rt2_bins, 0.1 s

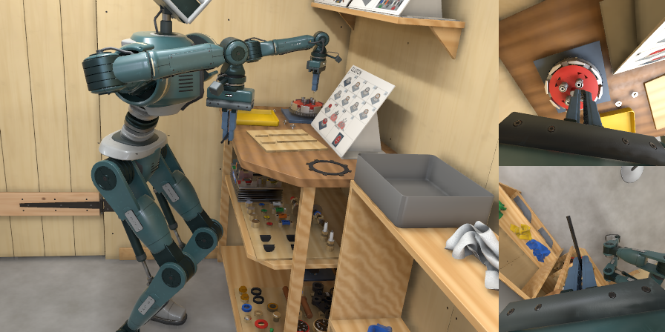R 382 -356 1027, 0 0 -100, -99 -13 0, 4. L 431 637 984, -1 0 -100, -9 -100 0, 8. Base. Camera 758 -1472 1388, -25 90 -35, 95 30 7

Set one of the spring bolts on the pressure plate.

0 128 128 128 128 128 128 254 129 130 124 128 128 138 255 128 128 128
